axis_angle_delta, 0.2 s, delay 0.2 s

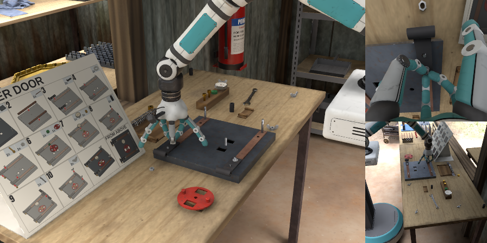R 641 146 46, 0 0 -100, 52 -85 0, 9, tips 0 -12 132, 101 -33 138, 8 9 133, -8 10 133, -101 -33 138. Base. Camera -25 1143 704, 48 -76 -44, -85 -52 -3

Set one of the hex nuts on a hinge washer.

position: -0.1 0.0 -0.1; rotation: 0.02 0.03 1.00 13.9; gripper: 1.1; thumb: 0.0 -0.1 0.0; index: 0.0 0.0 0.1; middle: 0.1 0.1 0.0; ring: 0.0 0.1 0.0; little: 0.0 0.0 0.0
base: 0.0 0.0 0.0
